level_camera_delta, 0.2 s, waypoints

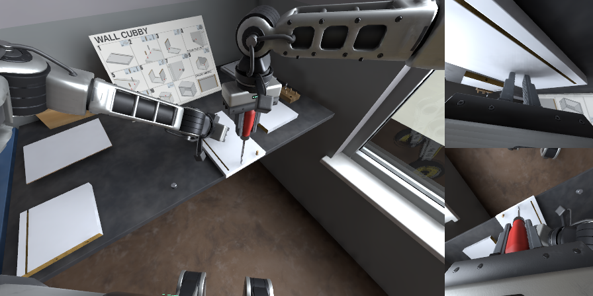R 59 308 319, 0 100 -1, -95 0 -33, 27. L -12 444 442, 30 75 59, -89 0 46, 17. Base. Head 5 50. Camera 1278, 0 77 64, 100 0 0

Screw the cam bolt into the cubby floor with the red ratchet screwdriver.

R500508501499475500490 L500515499497500501501 B500500500
